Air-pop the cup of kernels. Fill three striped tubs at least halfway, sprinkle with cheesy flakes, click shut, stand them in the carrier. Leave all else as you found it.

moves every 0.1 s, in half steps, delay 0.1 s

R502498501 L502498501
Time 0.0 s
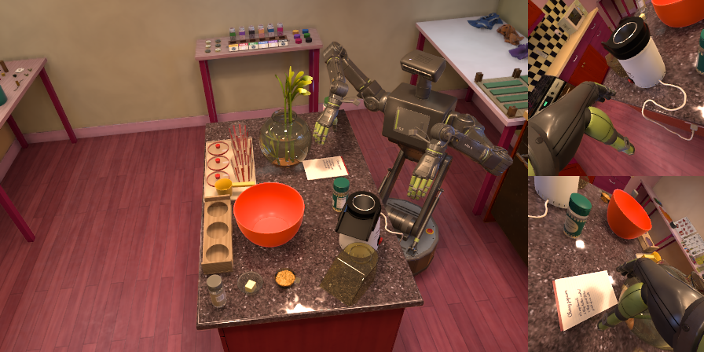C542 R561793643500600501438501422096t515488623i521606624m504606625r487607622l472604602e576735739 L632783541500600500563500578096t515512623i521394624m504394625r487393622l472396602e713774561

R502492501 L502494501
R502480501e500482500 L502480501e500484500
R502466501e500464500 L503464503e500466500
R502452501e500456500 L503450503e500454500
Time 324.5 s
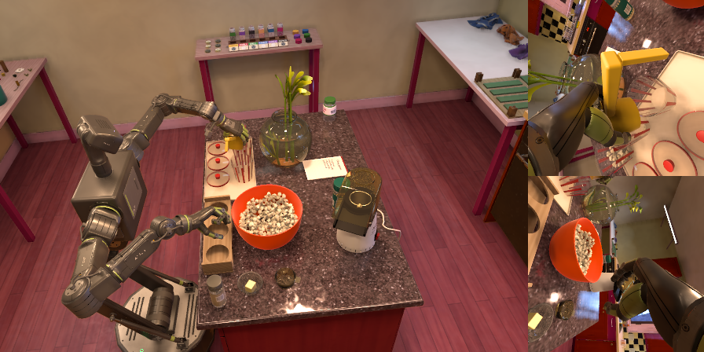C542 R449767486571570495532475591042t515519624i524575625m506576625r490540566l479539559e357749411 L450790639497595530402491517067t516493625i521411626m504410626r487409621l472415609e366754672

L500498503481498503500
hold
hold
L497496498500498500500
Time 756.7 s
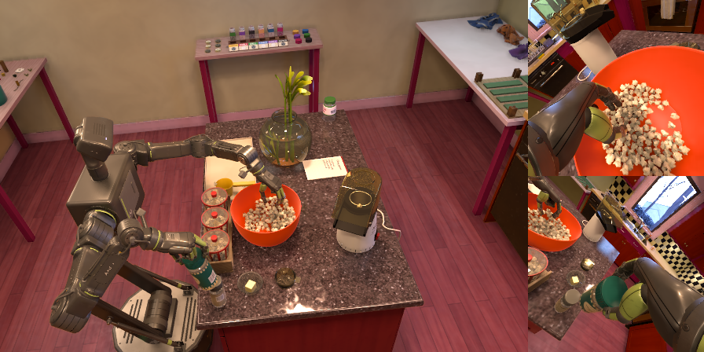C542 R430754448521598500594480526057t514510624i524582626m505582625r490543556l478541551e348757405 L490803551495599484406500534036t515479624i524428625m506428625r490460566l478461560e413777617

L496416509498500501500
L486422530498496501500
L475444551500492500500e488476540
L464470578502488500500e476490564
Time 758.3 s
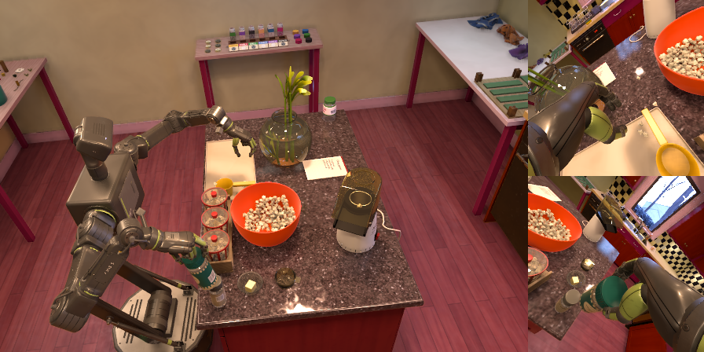C542 R429754448521598500594480526057t514510624i524582626m505582625r490543556l478541551e348757405 L461791615500599486400500498036t515479624i524428625m506428625r490460566l478461560e379772661

L496598507e472518512
L498604500
L498596501
L498572501
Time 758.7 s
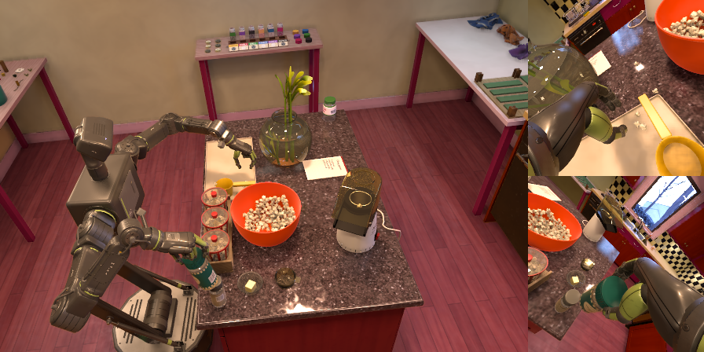C542 R430754448521598500594480526057t514510624i524582626m505582625r490543556l478541551e348757405 L460813617500599486400500498036t515479624i524428625m506428625r490460566l478461560e372776664

Rt503533493m501483495 L498546501
L498522500
hold
hold
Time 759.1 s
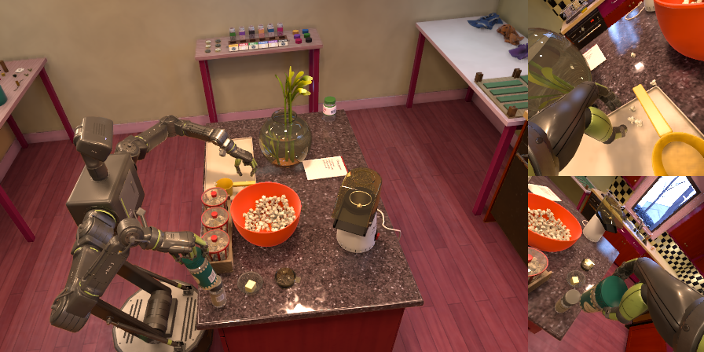C542 R429754448521598500594480526057t515510624i524582626m506582625r490543556l478541551e348757405 L460822617500599486400500498036t515479624i524428625m506428625r490460566l478461560e370779664

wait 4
L498496500
hold
L498498500
hold
Lt500499500m500501500
L498504500504500501500t501494499i500502500m500503499r500500499l501500499
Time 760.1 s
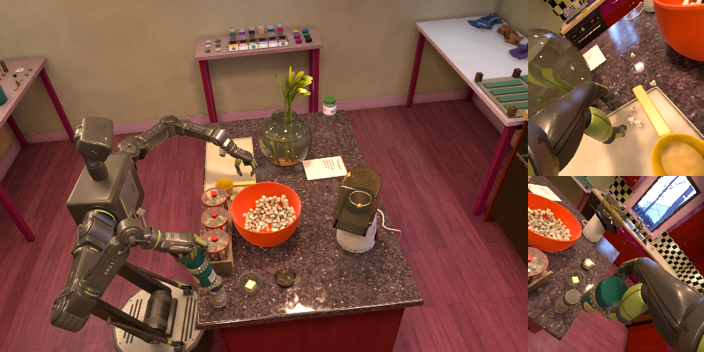C542 R429754448521598500594480526057t515510624i524582626m506582625r490543556l478541551e348757405 L460821617500599486400500498036t515479624i524428625m506428625r490460566l478461560e371779664

L496510499508502500500t500499500i499500500m500501500r499500500l501500500
L497518497515504500500t500496500i500502500m500502500r500500499
L495526497518506500500t500502500i500499500m500499500r500500501
L495530497515506500500t500497500i500502500m500502500r500500499
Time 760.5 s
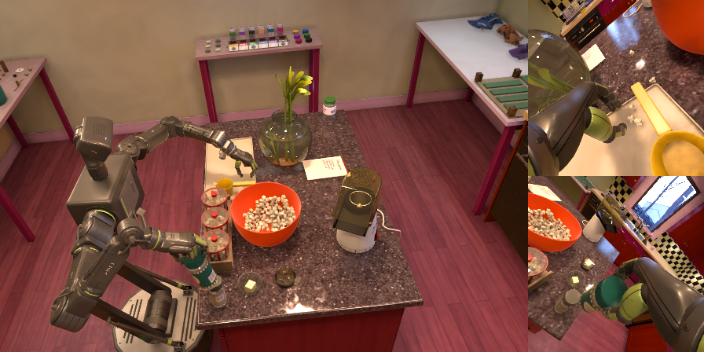C542 R429754448521598500594480526057t515510624i524582626m506582625r490543556l478541551e348757405 L460824617500600492400500499032t515476624i523429625m506429625r490460566l479461559e372780663

L496530499509504498500t500501500i500501500m500500501r500500501
L498524500504500499500i500501500m500500501r500499500
L498514501m500499500r500500501
L498506501r500500499
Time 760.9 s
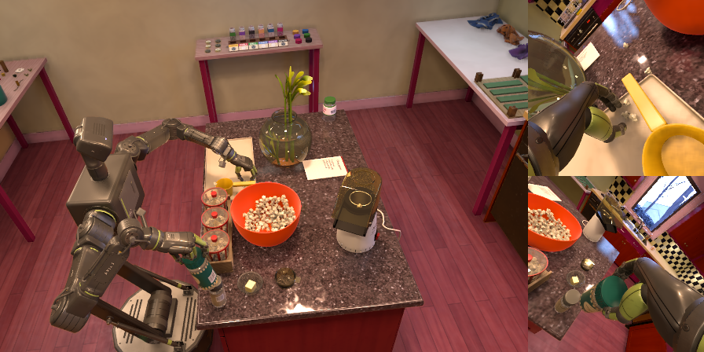C542 R429754448521598500594480526057t515510624i524582626m506582625r490543556l478541551e348757405 L460830616500600500400500502030t515476624i524430625m506430626r490460566l479461560e373783662

Lr500501500
Lr500500499
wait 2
L498502501
L498506501500502500500
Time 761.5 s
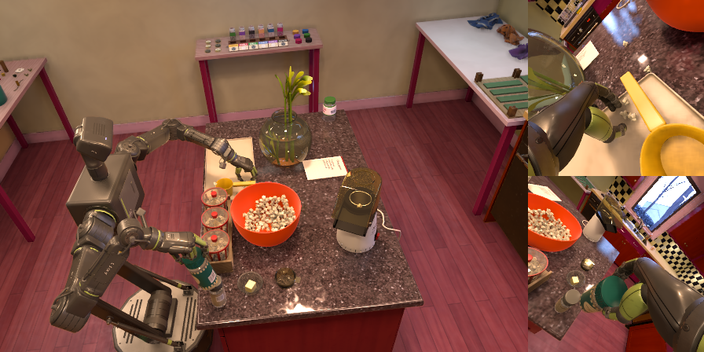C542 R429754448521598500594480526057t515510624i524582626m506582625r490543556l478541551e348757405 L460831616500600500400500501031t515476624i524430625m506429625r490460566l479461560e373783662

L498510501
L498510501
L498508500
L498498501
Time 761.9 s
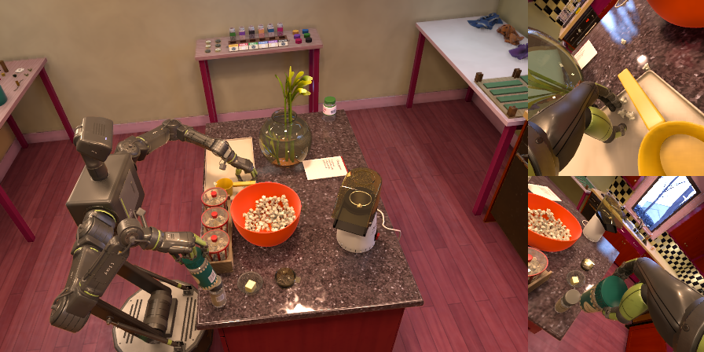C542 R429754448521598500594480526057t515510624i524582626m506582625r490543556l478541551e348757405 L460834616500600500400500502031t515476624i524430625m506429625r490460566l479461560e372783662

hold
hold
L498498500
Rt504534493
hold
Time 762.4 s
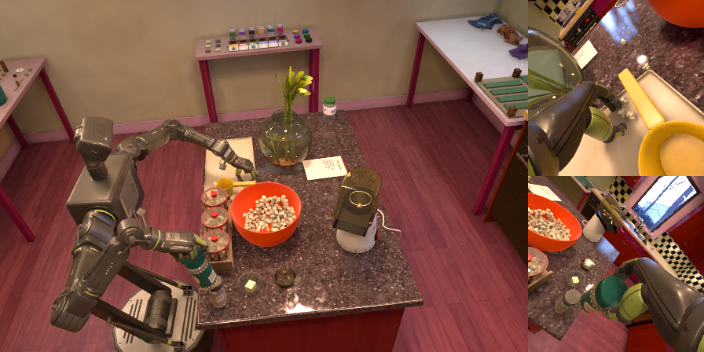C542 R430754448521598500594480526057t515510624i524582626m506582625r490543556l478541551e348757405 L460833616500600500400500502031t515476624i524430625m506429625r490460566l479461560e372783662

hold
L499498498
L498496493
L499496489
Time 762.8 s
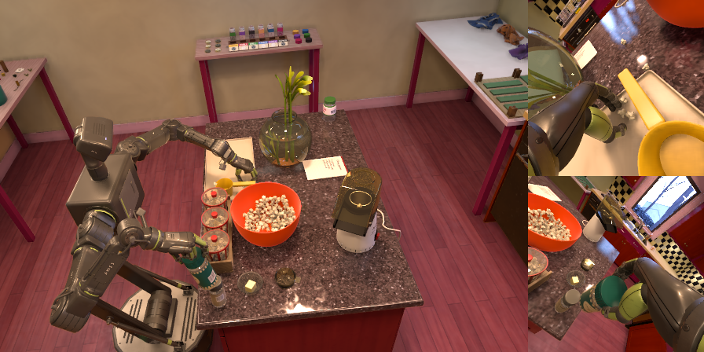C542 R429754448521598500594480526057t517510624i524582626m506581625r490543556l478541551e348757405 L460833616500600500400500502031t515476624i524430625m506429625r490460566l479461560e373784662

Rt501535492i498483498 L499496487
L499498489
L498498493
hold
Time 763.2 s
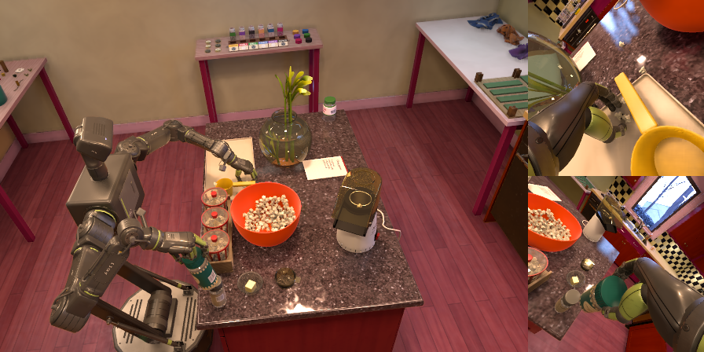C542 R429754448521598500594480526057t516510624i524582626m506581625r490543556l478541551e348757405 L460833614500600500400500502031t515476624i524430625m506429625r490460566l479461560e374784661

hold
Rt501534493i498484498m500483496
hold
hold
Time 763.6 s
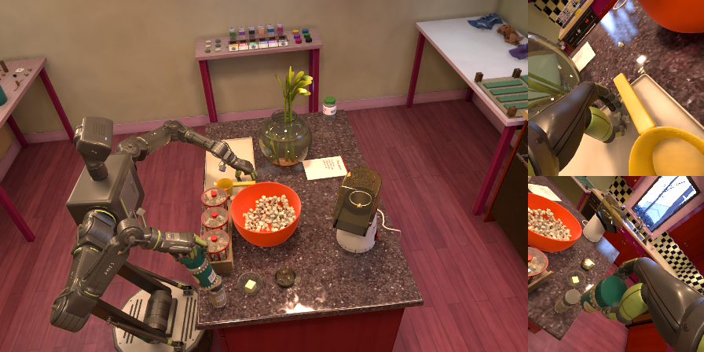C542 R429754448521598500594480526057t516510624i524582626m506582625r490543556l478541551e348757405 L460833613500600500400500502031t515476624i524430625m506429625r490460566l479461560e374784661

Rt501533493 Lt500496500i500504500m500505500
hold
Li500504500m500505500
Lt500497500i500504500m500505500
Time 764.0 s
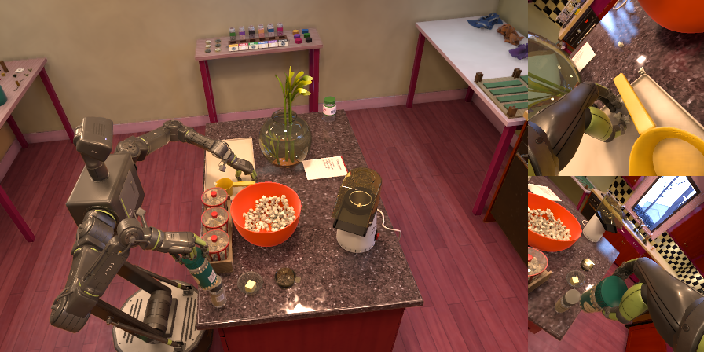C542 R429754448521598500594480526057t515510624i524582626m506582625r490543556l478541551e348757405 L460833613500600500400500502026t515474624i524433625m506433625r490460566l479461560e374784661

Lt500497500i500504500m500505500
Lt500497500i500505500m500505500
Rt502532494m500484496 Lt500497500i500505500m500505500
Lt500497500i500505500m500505500
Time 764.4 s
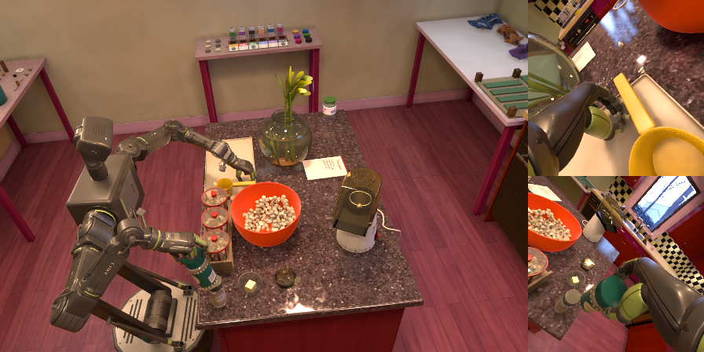C542 R429754448521598500594480526057t515510624i524582626m506582625r490543556l478541551e348757405 L460833613500600500400500502017t515470624i524438625m506439625r490460566l479461560e374784661

Lt500496500i500505500
Lt500496500i500503500
Lt500496500
Rt502533493m499483496 Lt500496500
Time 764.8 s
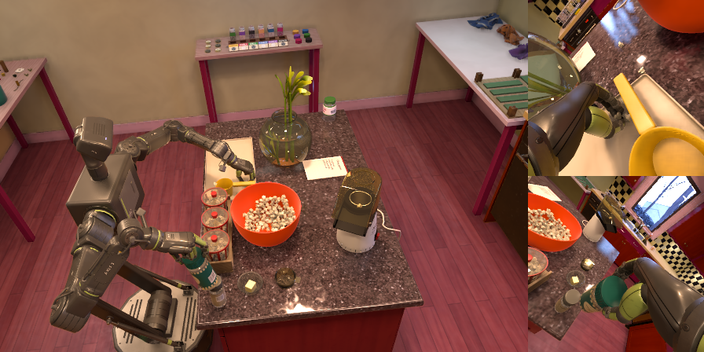C542 R429754448521598500594480526057t515510624i524582626m506582625r490543556l478541551e348757405 L460833613500600500400500502008t515467624i524443625m506443626r490460566l479461560e374784661

Lt500497499i500503499m500503499
Lt500497500i500501500m500501500
Rt502535493i499483498 Lt500496499i499502500m500503499
Lt500493498i499503499m500503498r500500498l500500498
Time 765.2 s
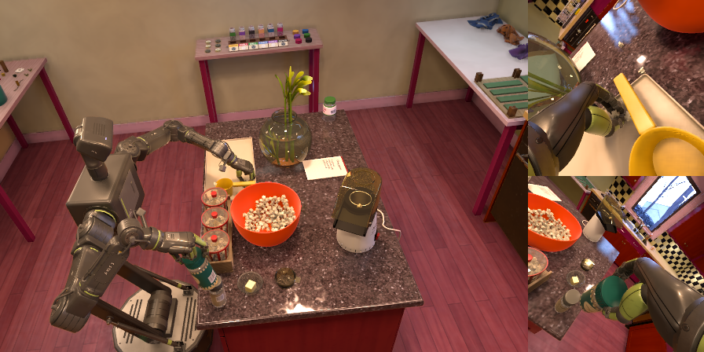C542 R429754448521598500594480526057t515510624i523582626m505582625r490543556l478541551e348757405 L460833613500600500400500502003t515463624i524445625m506445625r490460566l479461560e374784661

Lt499500500i500499500m500499500r500500501l500501500
Lr500500501
Ll500500501
hold
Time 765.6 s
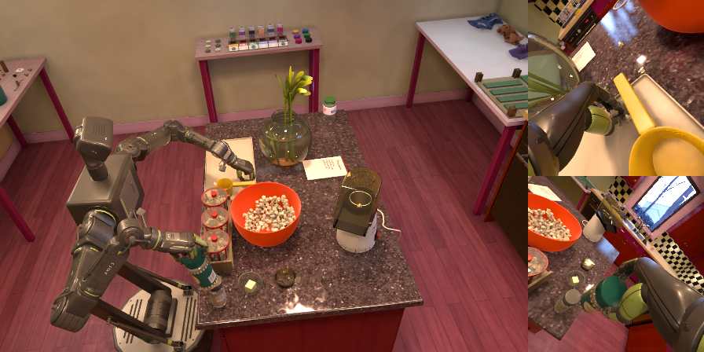C542 R429754448521598500594480526057t515510624i524582626m505582625r490543556l478541551e348757405 L460833613500600500400500502001t515461624i523445625m506445625r490460566l479461559e374784661

hold
hold
hold
hold
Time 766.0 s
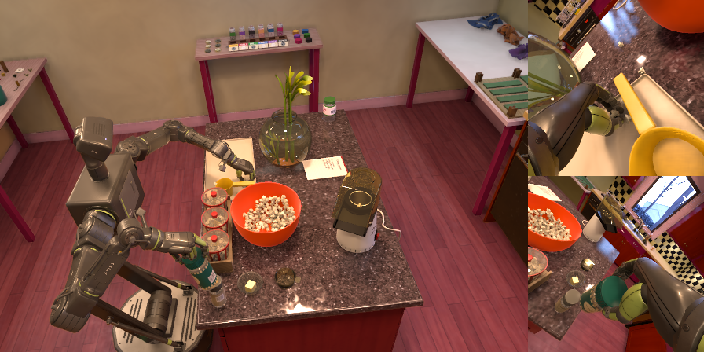C542 R429754448521598500594480526057t515510624i524582626m505582625r490543556l478541551e348757405 L460833613500600500400500502003t515462624i524444625m506444625r490460566l479461560e374784661

hold
Rt502534493m501483496 L498494501
L498486501
L499474504
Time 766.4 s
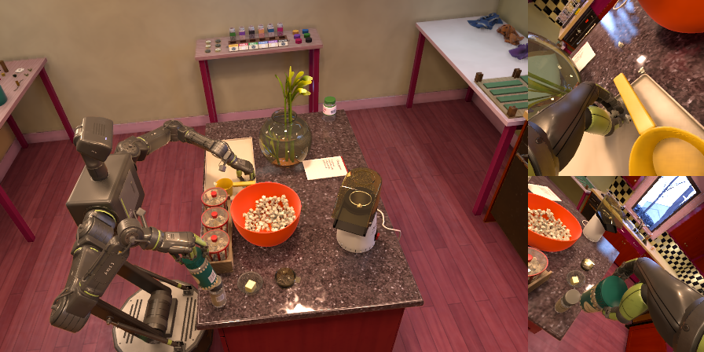C542 R429754448521598500594480526057t515510624i524582626m506582625r490543556l478541551e348757405 L460833613500600500400500502003t515462624i524444625m506444625r490460566l479461560e374784661

L499466506
L499454506
L497442503
L498430500
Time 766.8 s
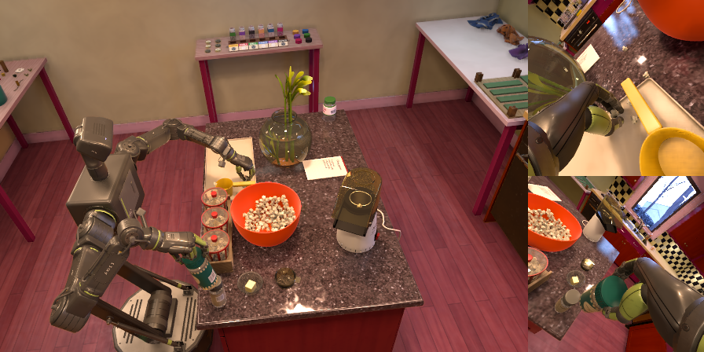C542 R429754448521598500594480526057t515510624i524582626m507582625r490543556l478541551e348757405 L460826614500600500400500502003t515462624i524444625m506444625r490460566l479461560e374782662

L501424494
Rt502533493i498484498 L504422484
L507422473
L509422465
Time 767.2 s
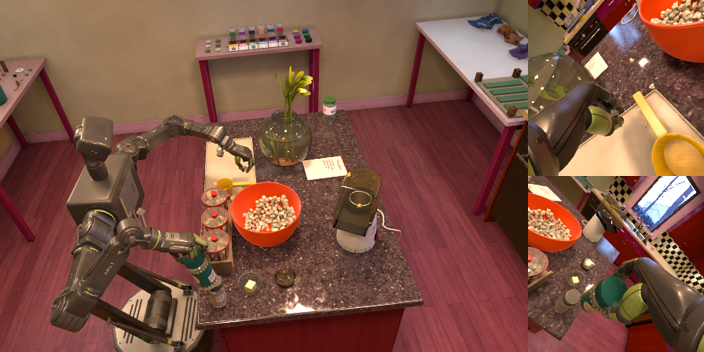C542 R429754448521598500594480526057t515510624i524582626m507582625r490543556l478541551e348757405 L460810613500600500400500502003t515462624i524444625m506444625r490460566l479461560e377778661

L510422461e546474474
L512424460
L513430456500502500500
L515448446500506502500
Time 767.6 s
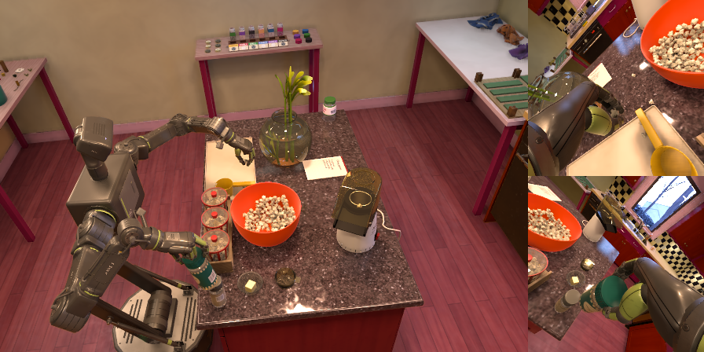C542 R430754448521598500594480526057t515510624i524582626m507582625r490543556l478541551e348756405 L463794605500600500400500502003t515462624i524444625m506444625r490460566l479461560e387773656

L520464437500508500500
L522482427500512500500
L526494422498514500500
L527500418498516500500
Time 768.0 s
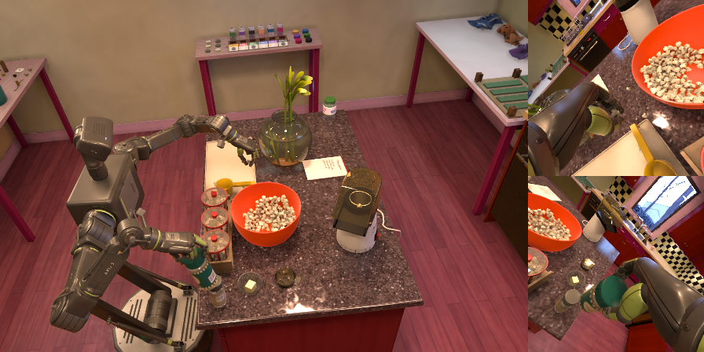C542 R429754448521598500594480526057t515510624i524582626m507582625r490543556l478541551e348757405 L468786591500600501400500509003t515462624i524444625m506444625r490460566l479461560e398770646

L527500418500516500500e540490446
L527498418500516498500e539488442
L525498418500516498500
L524498419498516500500
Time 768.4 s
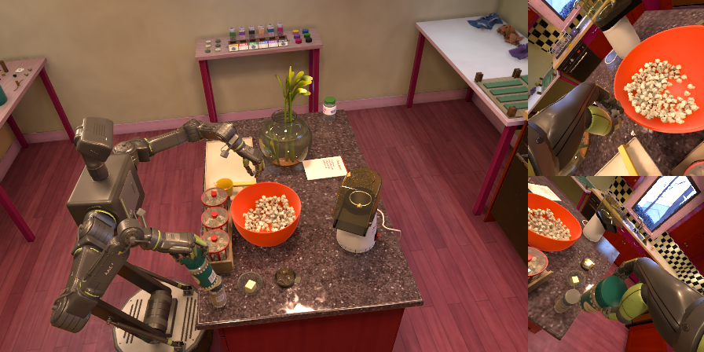C542 R430754447521598500594480526057t515510624i524582626m507582625r490543556l478541551e348757405 L474786573499600501402499520003t515462624i524444625m506444625r490460566l479461560e407768634

L526500422498516500500
L524506430498514500500
L518516443500510498500
L511534466500506498500
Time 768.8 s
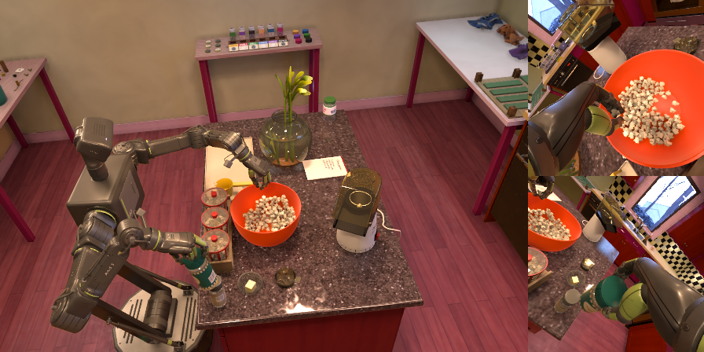C542 R430754447521598500594480526057t515510624i524582626m507582625r490543556l478541551e348757405 L480787555499600500405499532003t515462624i524444625m506444625r490460566l479461560e414768620

L501550486
Rt503533493 L498558500498502500500
L497554503
L497542503
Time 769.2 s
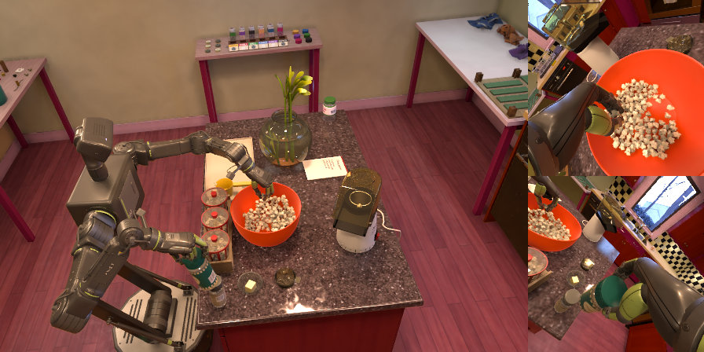C542 R429754447521598500594480526057t515510624i524582626m507582625r490543556l478541551e348757405 L481797550500600500406499535003t515462624i524444625m506444625r490460566l479461560e414773616

L498526501
L498512501
hold
hold
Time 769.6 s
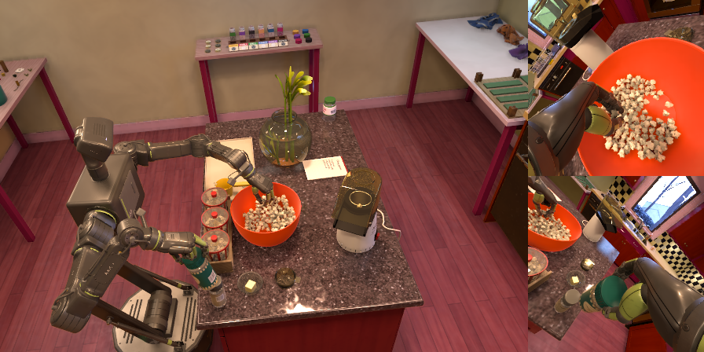C542 R429754447521598500594480526057t516510624i524582626m507582625r490543556l478541551e348757405 L481804550500600500406500535003t515462624i524444625m506444625r490460566l479461560e413777617

hold
hold
hold
hold
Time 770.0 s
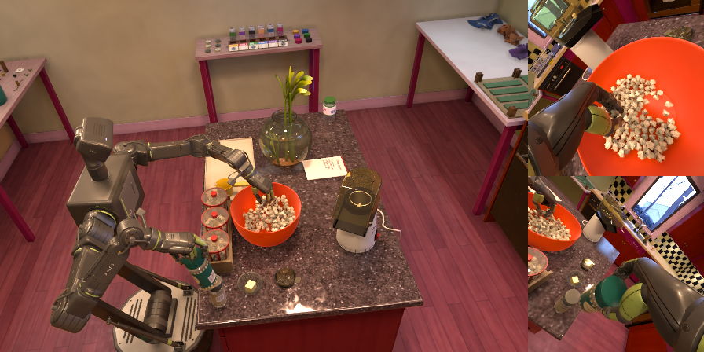C542 R429754447521598500594480526057t516510624i524582626m507582625r490543556l478541551e348757405 L481804550500600500406500535003t515462624i524444625m506444625r490460566l479461560e413777617

L497498503
hold
hold
hold
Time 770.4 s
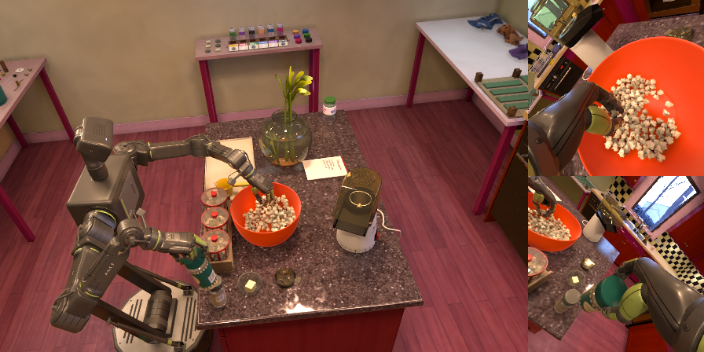C542 R429754447521598500594480526057t516510624i524582626m507582625r490543556l478541551e348757405 L481804550500600500406500535003t515462624i524444625m506444625r490460566l479461560e413777618

Lt500513500i500488500m500488500
Lt500517500i500484500m500484500
Lm500486500
hold
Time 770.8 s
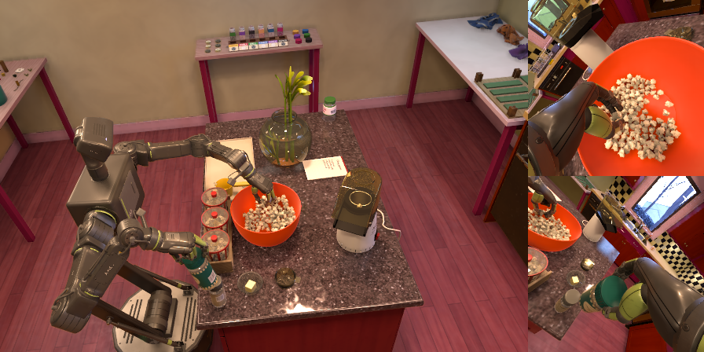C542 R429754447521598500594480526057t516510624i524582626m507582625r490543556l478541551e348757405 L481804550500600500406500535022t515472624i524435625m506435625r490460566l479461560e413777618

hold
hold
hold
hold
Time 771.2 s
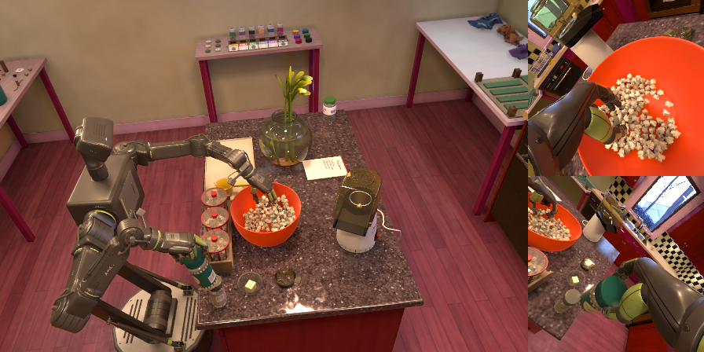C542 R429754447521598500594480526057t516510624i524582626m507582625r490543556l478541551e348757405 L481804550500600500406500535036t515479624i524428625m506428625r490460566l479461560e413777618

Lt500511500i500488500m500488500
Lt500523500i500476500m500476500
Lt500522500i500477500m500478500
hold
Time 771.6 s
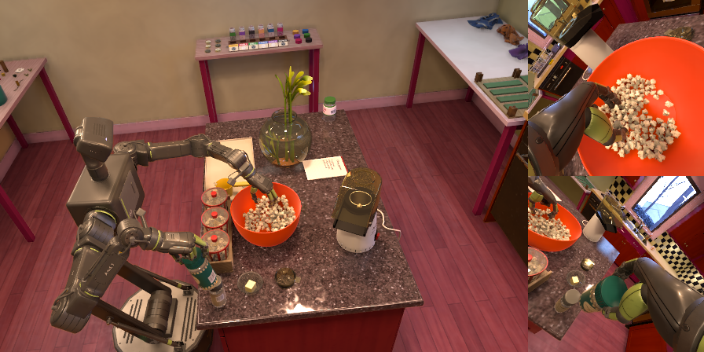C542 R429754447521598500594480526057t516510624i524582626m507582625r490543556l478541551e348757405 L481804550500600500406500535057t515489624i524417626m506417626r490460566l479461560e413777618

hold
hold
hold
hold
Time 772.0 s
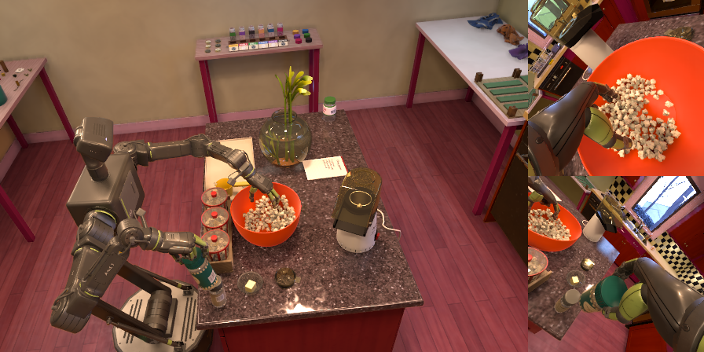C542 R429754447521598500594480526057t516510624i524582626m507582625r490543556l478541551e348757405 L481804550500600500406500535084t514503624i524403625m506404625r490460566l479461560e413777618

hold
hold
hold
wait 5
L498482501t501491500i500507500m500507500
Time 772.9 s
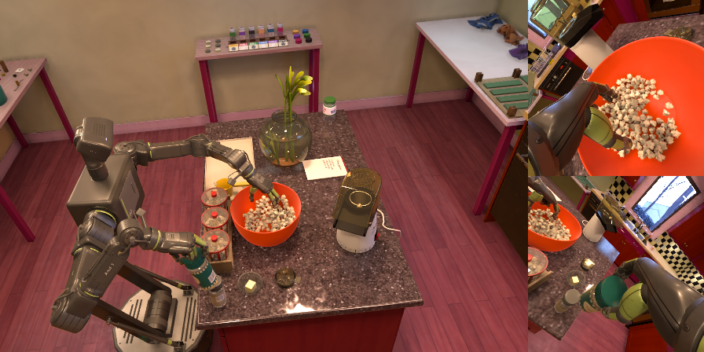C542 R429754447521598500594480526057t516510624i524582626m507582625r490543556l478541551e348757405 L481804550500600500406500535085t514503624i524403625m506404625r490460566l479461560e413777618

L497464503t501486500i500512500m500512500e505474497
L499440504500498500500t500487500i500511500m500512500
L503424511500496500500t500487500i500511500m500512500
L514432526496492499500t500488500i500511500m500512500
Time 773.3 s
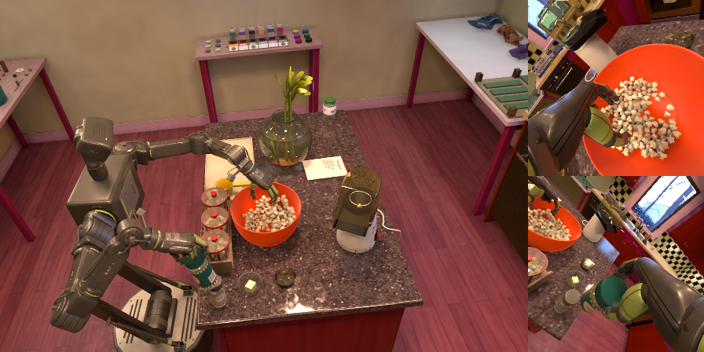C542 R429754448521598500594480526057t516510624i524582626m507582625r490543556l478541551e348757405 L482797550500600500406500534062t515491624i524414626m506414625r490460566l479461560e414772617

L530452547494486499500t500490500i500511500m500511500
L545476569492478500500t500498500i500505500m500505500
L554492581489474501500t500498500i500504500m500503500
L558500589487472501500
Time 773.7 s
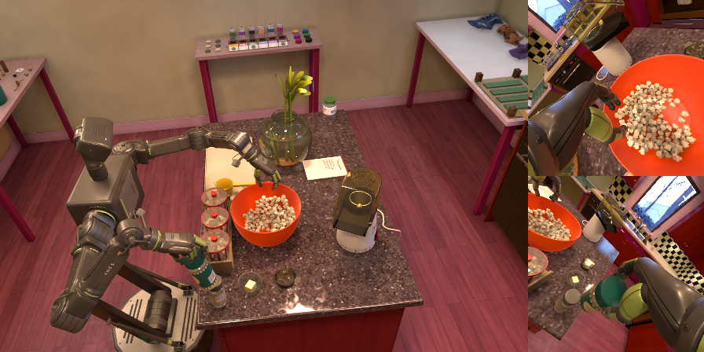C542 R429754447521598500594480526057t516510624i524582626m507582625r490543556l478541551e348757405 L488786559500600496403501524039t515480624i524425626m506427626r490460566l479461560e414767618

L558502589487472501500t500494499i500504499m500504499r500500498l500500498
L557502586488472499500t500499500i500502500m500501500r500500499l501500500
L555502584490472500500i501500500m500499500r500500501
L552508581490472500500i500499500r500500501l500500501
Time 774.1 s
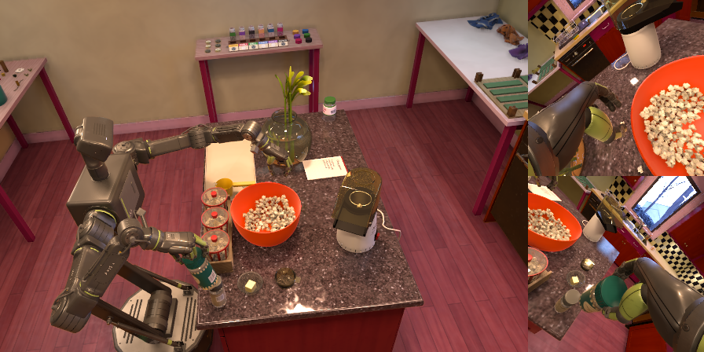C542 R430754448521598500594480526057t516510624i524582626m507582625r490543556l478541551e348757405 L502786577501599487400501504033t515477624i524429625m506429625r490460565l479461559e414766619

L546520571492476500500m500499500
L531544549494484500500
L516568529496490499500
L505588514e496542509
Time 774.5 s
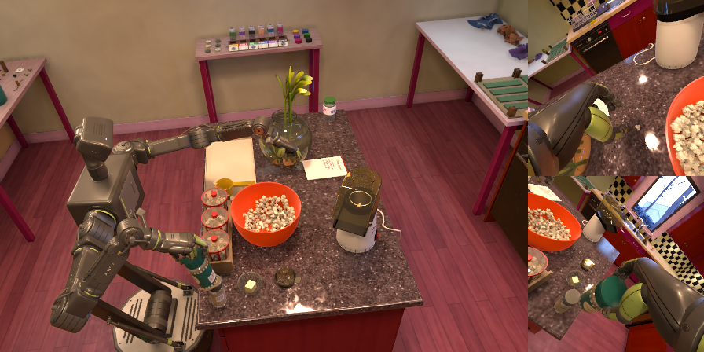C542 R429754447521598500594480526057t516510624i524582626m507582625r490543556l478541551e348757405 L512791591502598480401500487036t515479624i524428625m506428625r490460566l479461560e415765616

L500596506
L497594503
L496588501
L496566501
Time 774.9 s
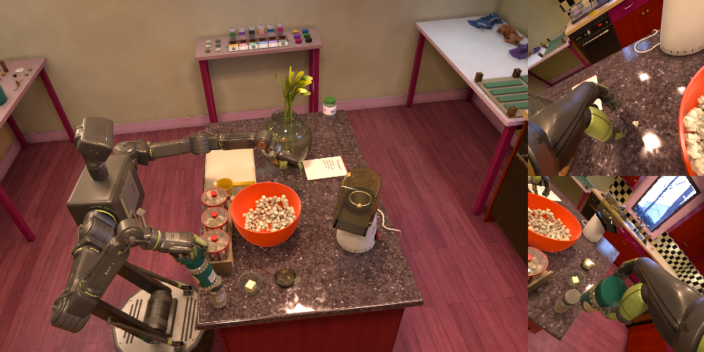C542 R429754448521598500594480526057t516510624i524582626m507582625r490543556l478541551e348757405 L513812593503598480401500485036t515479624i524428625m506428625r490460566l479461560e413775618

L496542501
L498518501
hold
hold
